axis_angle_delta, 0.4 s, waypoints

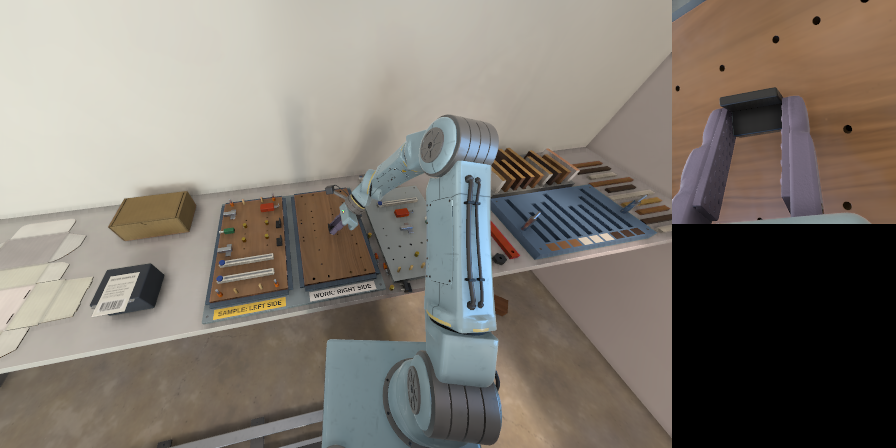R 526 209 56, -27 66 -70, 96 10 -27, 29. Base. Head 2 49. Camera 18 187 656, 65 2 -76, 3 -100 0

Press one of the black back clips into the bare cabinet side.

position: -1.1 9.1 -0.9; rotation: 0.70 -0.68 0.23 18.8; gripper: 0.0
base: 0.0 0.0 0.0
head: -0.1 0.0
